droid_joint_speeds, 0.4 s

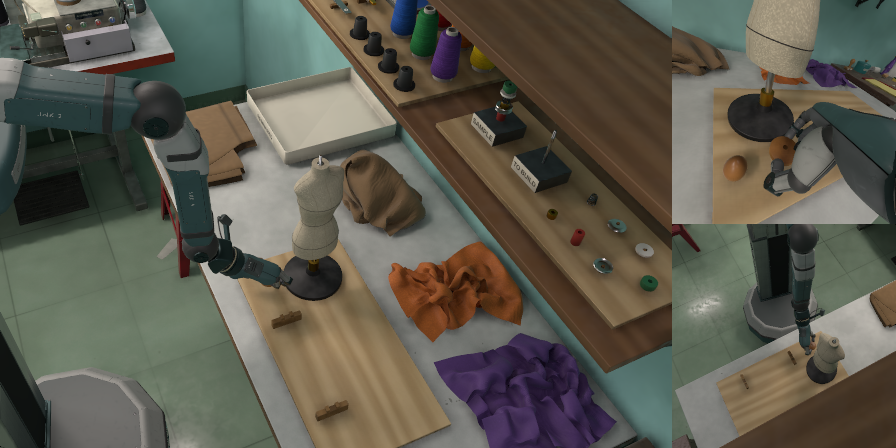R joints 5 93 86 -42 36, 592 -12 41, 23 34 -91, 84 -54 1, 22, tips 17 21 107, 17 72 108, 6 44 67. Torso joints 968. Camera 410 -994 1317, 22 65 -73, 97 -25 7

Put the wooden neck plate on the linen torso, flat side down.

[0.00, -0.15, 0.16, -0.01, 0.00, 0.80, 0.000, 0.000, 0.000, 0.000, 0.000, 0.000, 0.000, 0.000, 0.002, 0.000]
